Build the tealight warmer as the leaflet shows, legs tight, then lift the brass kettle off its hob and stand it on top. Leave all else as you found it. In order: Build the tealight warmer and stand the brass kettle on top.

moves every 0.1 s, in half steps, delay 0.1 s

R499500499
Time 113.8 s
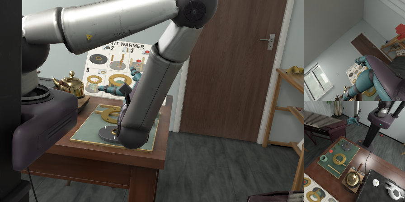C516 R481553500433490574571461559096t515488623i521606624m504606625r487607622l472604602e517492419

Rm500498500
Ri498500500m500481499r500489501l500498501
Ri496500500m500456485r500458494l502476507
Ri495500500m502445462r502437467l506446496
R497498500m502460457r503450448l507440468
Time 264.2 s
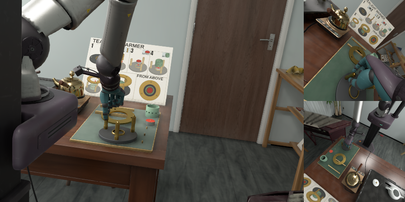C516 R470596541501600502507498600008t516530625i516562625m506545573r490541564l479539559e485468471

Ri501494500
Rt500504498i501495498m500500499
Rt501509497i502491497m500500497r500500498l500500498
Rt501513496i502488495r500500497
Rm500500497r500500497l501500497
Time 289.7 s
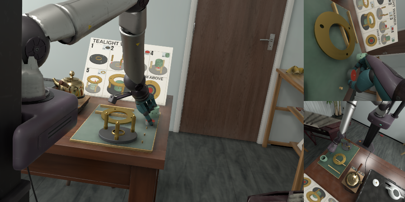C516 R510608573550586508483500599019t515523624i515571625m506543566r490541558l479540553e485491489

R499444499m500501498r500501499l500501499
R499422496
R491408486500496500500
R485404475500490500500m500501499r500501499
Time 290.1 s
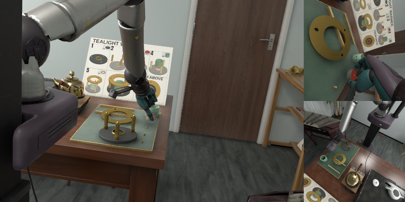C516 R510601573550586509483500599020t515523624i515571625m506544563r490541557l478541551e482486488

R478422465500476500500
R475446457500464500500
R472468451500454500500
R469480448500450500500
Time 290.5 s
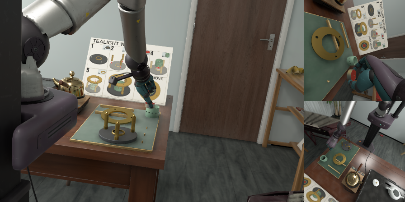C516 R507589569549586514474500596020t515523624i515571625m506545562r490542556l478541551e484475479

R466488443500448500500
R463492440500448500500
R463494440500448500500
R463494440501446501500
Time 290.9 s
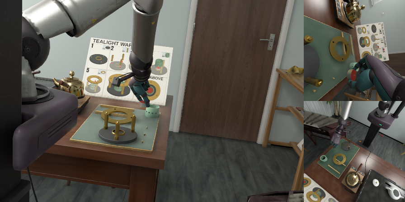C516 R501587561544586526448501586020t515523624i515571625m506545562r490542556l478541551e498476464

R463496440501446501500
R465494438501446501500
R465494438500448500500e545538424
R463496440500448500500e537534433
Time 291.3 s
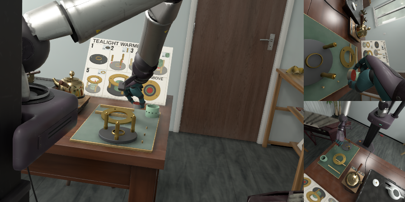C516 R495586552535586538426500567020t515523624i515571625m506545562r490542556l478541551e509482450

R463496440500448500500e530532440
R465496441500448503500e526532447
R468496444500452503500e522530454
R469496448499454501500
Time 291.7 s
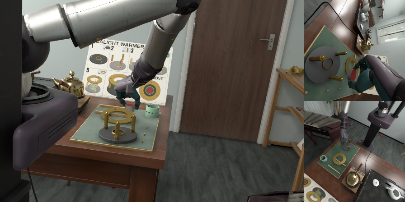C516 R489585543523586546410501544020t515523624i515571625m506545562r490542556l478541551e514488439

R471498455500460500500
R474498461500464500500
R478502468500472500500
R484506473500478500500
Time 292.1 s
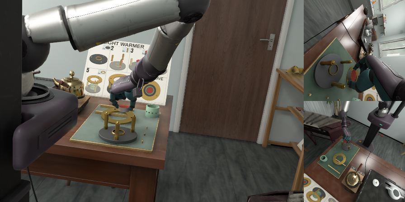C516 R484585536511586550402500522020t515523624i515571625m506545562r490542556l478541551e516491434

R490516482499486501500
R494520489
R497516494
R497510497500498500500
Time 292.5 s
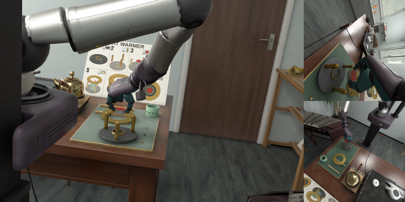C516 R482587533506586550401500512020t515523624i515571625m506545562r490542556l478541551e517493433

hold
hold
hold
hold
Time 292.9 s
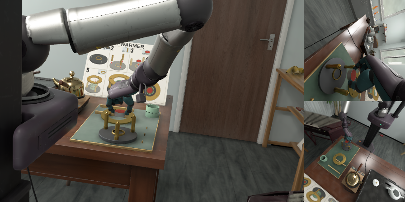C516 R482589532506586550401500511020t515523624i515571625m506545562r490542556l478541551e518495433

R500512497
R500528497
R500546497501500501500
R500554497
R500554497
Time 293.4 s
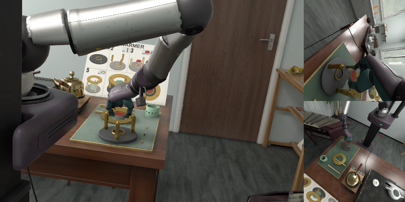C516 R482592532505586550401500511020t515523624i515571625m506545562r490542556l478541551e519497434

R500550497
R499540499500500500500
R497530497
R499520499
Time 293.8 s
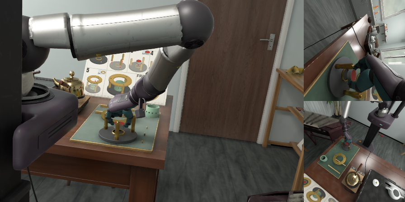C516 R483600532505586551401499511020t515523624i515571625m506545562r490542556l478541551e520504435

R499516499
R499512499
R499510499
R497508497
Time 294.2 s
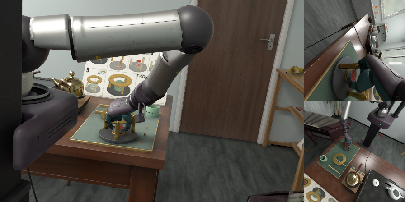C516 R483604532505586551401499511020t515523624i515571625m506545562r490542556l478541551e521507436

R499508499
hold
R499502499
hold
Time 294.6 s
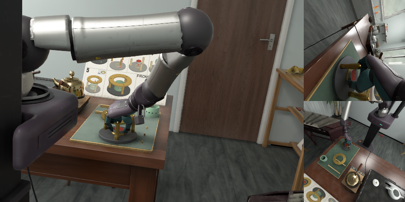C516 R482605532505586551401499511020t515523624i515571625m506545562r490542556l478541551e521508436

hold
Rt501504499i501495499
Rt501500500i501500500
Rt500498500i500502500
Rt500496500i500504500
Rt500494500i500506500m500499503r500499502l500499501
Rt500496500i500506500m500499506r500497503l501497503
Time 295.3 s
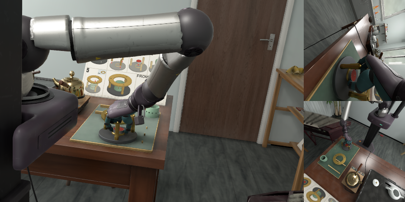C516 R483605532505586551401499511024t515520624i515573625m506545562r490542556l478541551e521508436

Ri500503500m500500507r500499506l501498505
Rm500500506r500499504
Ri500499500m500500505r500499503l500500502
Rm500499504r500500502l500500502
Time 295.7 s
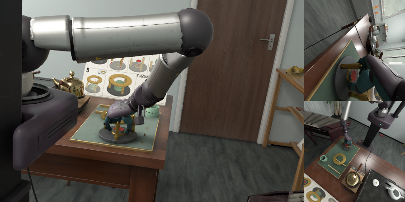C516 R483605532505586551401499511030t514516624i515578625m506544570r490540562l479539556e521508436

Rr500500502
Rr500500502
Rm500500501r500500502l500500502
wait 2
R499482499t501488500i500512500
R499460499r500500501
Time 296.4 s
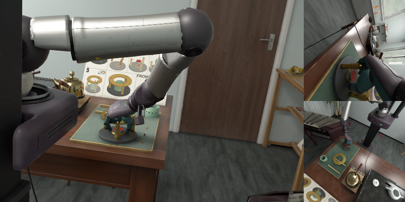C516 R483605532505586551401499511029t514516624i515577625m506543574r490540565l478539559e521508436

R499434499t500490500
R501416504500502500500
R512410528500510500500i500501500
R522416558500518500500
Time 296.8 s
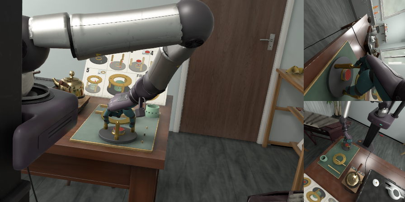C516 R483597532505586551401499512047t515504624i515589625m506544574r490540566l478539559e520502434

R534442588500530500500
R543466614501538499500
R551486626501542499500
R552494633501544499500
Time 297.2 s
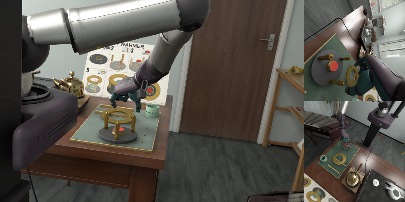C516 R488587544512586549403499525048t515504624i515590625m506544574r490540566l478539559e517495440

R554496635501544499500
R554498635503544497500
R554498632503544497500
R552498631503544497500
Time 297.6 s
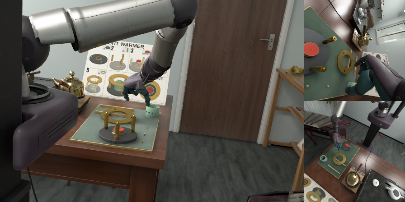C516 R497586565523586545412499547048t515504624i515590626m506544574r490540566l478539559e512495456

R551498623503542497500
R546498614503538497500
R540498602503534497500
R534498588501530499500
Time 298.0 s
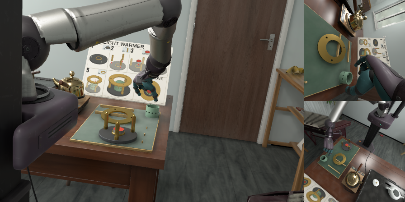C516 R506586585534586539424500566048t515504624i515590625m506544574r490540566l478539559e504498472

R528508569500524497500
R519518549500516497500
R512526528501510499500
R504528513
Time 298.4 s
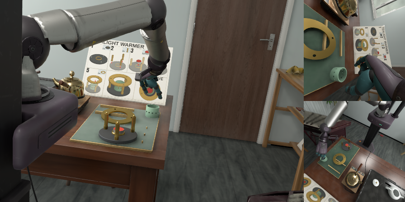C516 R511587597539586534434500576048t515504624i515590625m506544574r490540566l478539559e496502483

R503520503
hold
hold
hold
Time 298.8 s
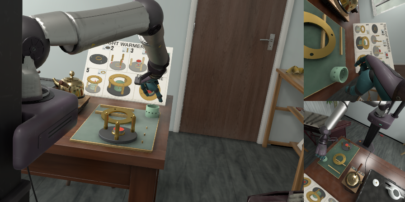C516 R512591599540585533436500577048t515504624i515590625m506544574r490540566l478539559e495505485

hold
R500512497
R500524497
R500538497
R500544497
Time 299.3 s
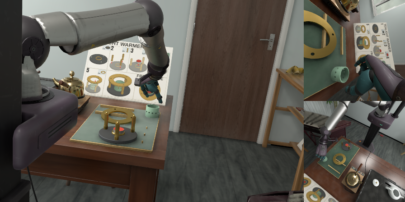C516 R512592599540585534436500577048t515504624i515590625m506544574r490540566l478539559e496506485

R497544497
R497538497
R497528497
R500520497
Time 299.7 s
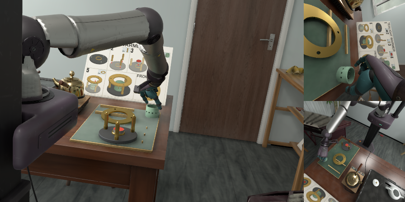C516 R512600599540585534436500577048t515504624i515590625m506544574r490540566l478539559e496512486

R500512497
hold
hold
hold
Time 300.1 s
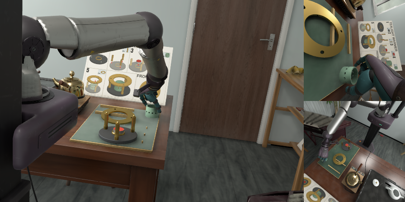C516 R512603599540585534436500577048t515504624i515590625m506544574r490540566l478539559e496514486

R499498499t500505500i500495500
hold
Rt500505500
Rt500505500i500495500
hold
Rt500504500i500495500
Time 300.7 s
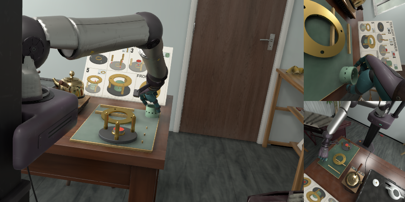C516 R512603599540585534436500577039t515510624i515584626m506544574r490540566l478539559e496514486

Rt500503500i500495500
Rt500503500i499500500
Rt500502500i500498500
Rt501506499i501493499m500500498r500501498l501501499
Rt501510499i501488499m500500497r500500497l501500497
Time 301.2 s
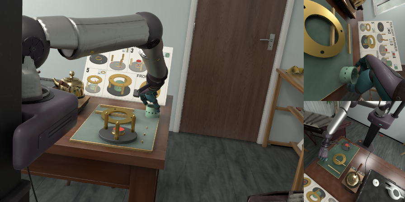C516 R512603599540585534436500577034t515513624i515581626m506544574r490540566l478539559e496514486

Rt501510499m500500497l501500497
Rt500512499i501487499m500500497r500500497l501500497
Rt500513499m500500497r500500497
Rm500500497l500500498
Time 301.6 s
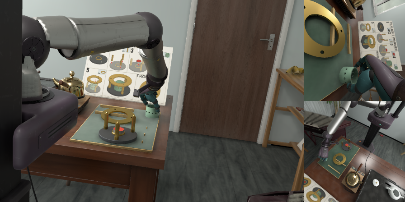C516 R512603599540585534436500577033t515513624i515579626m506544570r491540562l479539556e496514486

Rm500500497r499500497l500500498
hold
Rm500500497r500501497l500501498
hold
R499496499m500500497r500501498l500501498
R499484499
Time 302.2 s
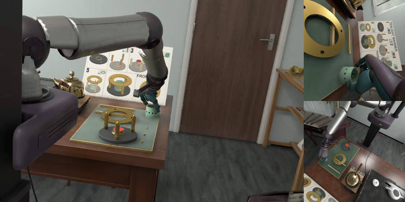C516 R512603599540585534436500577033t515513624i515579626m506544565r490541558l479540552e496514486

R499468499
R500444497m500501499r500501499l500501499
R497424492
R490410476499494499500
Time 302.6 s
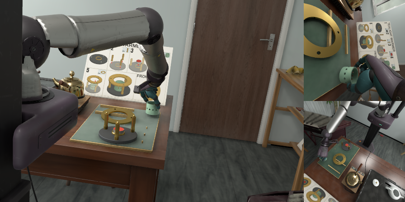C516 R512598599540585534436500577033t515513624i515579626m506544563r490541557l478541551e496511486

R478408451499486499500r499502499
R466428417500474500500
R454452389500464500500
R447472371500458500500e563458388
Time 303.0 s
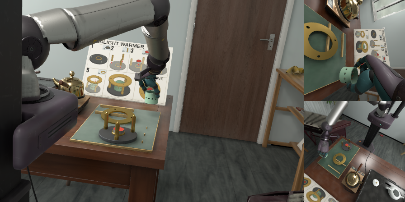C516 R508585591538585537430500571033t515513624i515579626m506545563r490543556l478542550e499498479

R442482364500456500500e559468387
R441484363499456501500e553478387
R441488363500454503500e546484389
R441488363500454503500e540490392
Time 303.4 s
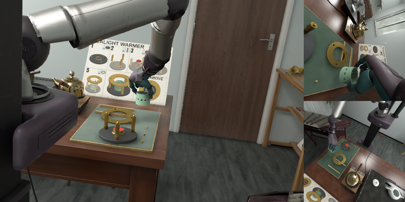C516 R499582570529585544415501553033t515513624i515579626m506545563r490543556l478542550e508492461

R444488365500456503500e533492396
R445488372500458500500
R450490382500462500500
R454492395499466501500
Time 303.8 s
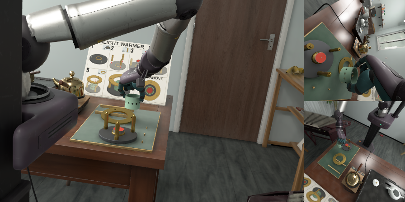C516 R490580550517585550405500532033t515513624i515579626m506545563r490543556l478542550e514490444

R460492409499470501500
R467496424499474501500
R475504440499480501500
R482514461500486500500
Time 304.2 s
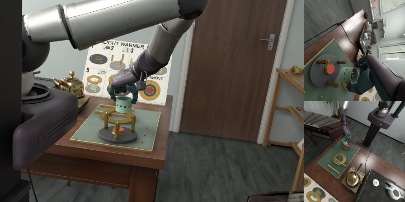C516 R484579536509585552401500517033t515513624i515579626m506545563r490543556l478542550e516489433

R488520478
R496516490
hold
hold
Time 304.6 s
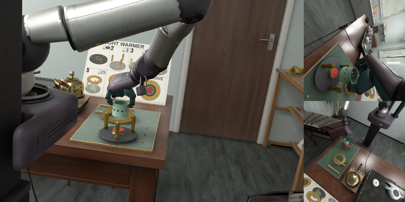C516 R482582533507585552401500512033t515513624i515579626m506545563r490543556l478542550e517491431

hold
hold
R499514499
R496530499499500501500
R496546499
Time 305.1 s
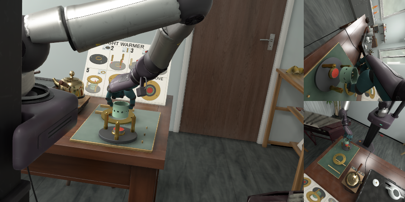C516 R483583532507585552401500512033t515513624i515579626m506545563r490543556l478542550e517491431

R496554499
R499554499
R499550499
R499542499
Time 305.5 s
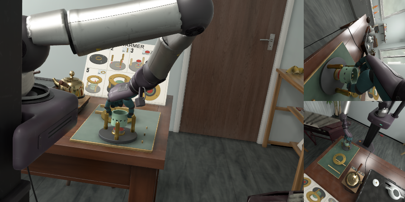C516 R482592533506586551401500512033t515513624i515579626m506545563r490543556l478542550e519497433

R499532499
R499522499
R500516497
R499512499
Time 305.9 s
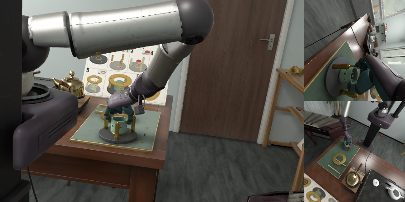C516 R482597533506586551401500512033t515513624i515579626m506545563r490543556l478542550e520501434

R497510497
R499508499
R497506497
R499504499
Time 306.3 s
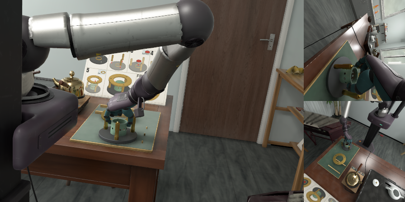C516 R482599533506586551401500512033t515513624i515579626m506545563r490543556l478542550e520503435

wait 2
Rt501509499i501491499
Rt500503500i500497500
Rt500499500i500501500
Rt500497500i500503500
Rt500495500i500505500
Rt500494500i500507500m500499505r500498504l500499504
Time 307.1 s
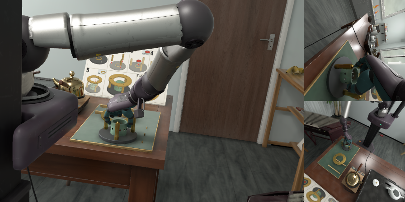C516 R482600532506586551401500512037t514511624i515581626m506545563r490543556l478542550e520503435

Rt501497500i500504500m500498507r500499504l500499503
Rm500499508r500498507l501498506
Rm500500506r500499504l500500503
Rm500501504r500500503l500500503
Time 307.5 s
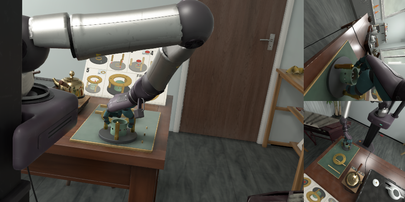C516 R482600533506586551401500512043t515507624i515586626m506543571r490541562l478540556e520503435

Rr500500502l500500502
Rm500500501r500500502
Rm500500501r500500502
Rr500500502l501500501
hold
R499496499
R499486499l500499501
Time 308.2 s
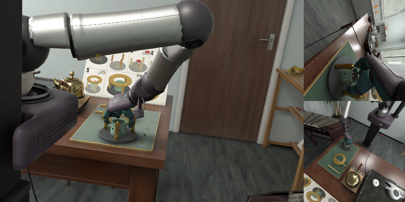C516 R482600533506586551401500512043t515507624i515586626m506544574r490541566l479540559e520503435

R499472499
R497456497
R497444497
R499442499
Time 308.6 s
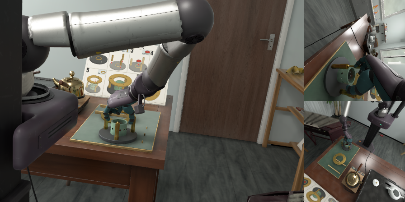C516 R482595533506586551401500512043t515507624i515586626m506544574r490541566l478539560e520501434

R499444499
R499450499
R499458499
R499470499
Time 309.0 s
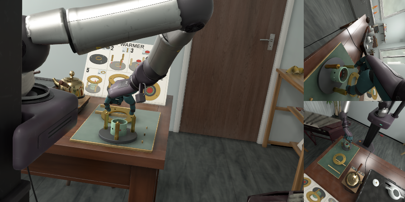C516 R482587533506586551401500512043t515507624i515586626m506544574r490541566l478539560e518495432

hold
hold
hold
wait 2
Rt500498500i500503500
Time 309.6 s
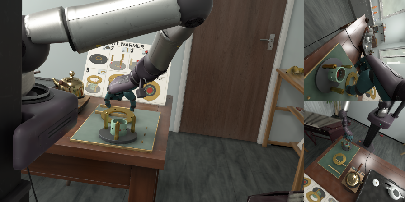C516 R482584533506586551401500512043t515507624i515586626m506544574r490541566l478539560e517492431

Rt500492501i500509500
Rt500486500i500515499
Rt500484499i500515498
Rt500489498
Ri501504499
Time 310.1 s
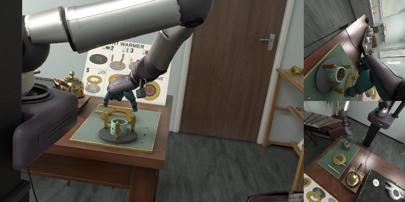C516 R482584533506586551401500512065t515493624i515602625m506544574r490541566l478539560e517492431

hold
hold
R499480499t500505501i500495501
R499466499501502501500t500511501i499489501
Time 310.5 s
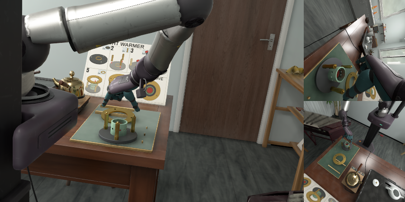C516 R482584533506586551401500512071t515488623i516605624m506544574r490541566l478539560e517492431

R500460506503508503500t500514501i500487501
R500468511503518506500t500512498i500487494
R502484518503530511500t500511492i500487487
R500496523503538514500t501513483i501488483
